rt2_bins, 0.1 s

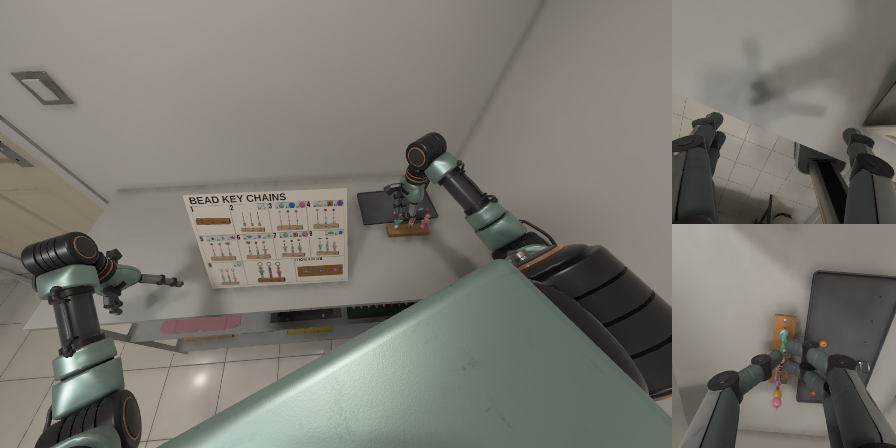R 430 -426 918, 0 0 -100, 98 -21 0, 1, tips 0 -10 146, 12 10 147, -12 6 146. L 522 340 876, 0 0 -100, 0 -100 0, 126, tips 0 75 145, 12 -74 147, -12 -74 147. Base. Camera 119 -33 1486, 52 -26 -81, -44 -90 0

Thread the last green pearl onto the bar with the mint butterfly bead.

0 128 128 123 128 128 128 255 128 128 128 128 128 128 128 128 128 128 128 128 128 128 128 0 128 128 128 128 128 128 128 128 128 128 128 128
